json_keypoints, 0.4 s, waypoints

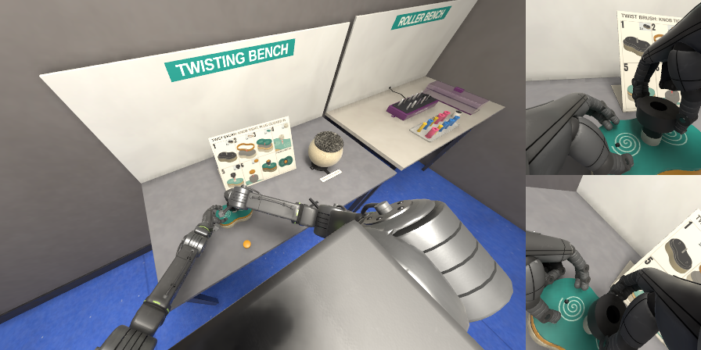R 503 -119 102, -2 1 -100, 100 1 -2, 43, tips 3 9 103, 21 64 105, 5 65 105, -8 33 51, -18 33 46. L 501 -66 67, 9 -70 -70, -99 -2 -10, 42, tips 13 -12 104, 20 -67 105, 5 -67 105, -8 -34 56, -17 -33 50. Base. Head -31 52. Camera 113 -40 790, 53 -32 -79, -52 -85 0
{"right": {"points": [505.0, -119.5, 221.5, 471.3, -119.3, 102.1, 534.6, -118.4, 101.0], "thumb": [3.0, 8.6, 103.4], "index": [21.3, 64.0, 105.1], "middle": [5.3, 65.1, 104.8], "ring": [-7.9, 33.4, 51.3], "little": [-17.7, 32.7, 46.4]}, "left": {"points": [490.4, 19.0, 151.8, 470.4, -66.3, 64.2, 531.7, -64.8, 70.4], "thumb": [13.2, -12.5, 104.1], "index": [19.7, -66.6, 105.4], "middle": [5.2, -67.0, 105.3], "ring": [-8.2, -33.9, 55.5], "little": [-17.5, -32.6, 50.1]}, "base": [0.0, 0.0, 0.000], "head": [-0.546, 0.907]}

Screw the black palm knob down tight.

{"right": {"points": [503.8, -119.9, 222.8, 485.6, -109.3, 102.8, 522.7, -130.4, 102.9], "thumb": [12.8, 32.4, 100.0], "index": [18.8, 53.8, 103.1], "middle": [4.5, 52.8, 101.3], "ring": [-7.9, 33.4, 49.3], "little": [-17.5, 33.9, 43.4]}, "left": {"points": [489.5, 18.5, 143.3, 470.3, -66.0, 54.9, 530.9, -64.2, 61.0], "thumb": [2.1, -12.0, 103.2], "index": [19.7, -66.8, 105.4], "middle": [3.3, -63.8, 105.3], "ring": [-8.1, -34.0, 55.6], "little": [-17.6, -32.6, 50.6]}, "base": [0.0, 0.1, 0.001], "head": [-0.545, 0.907]}
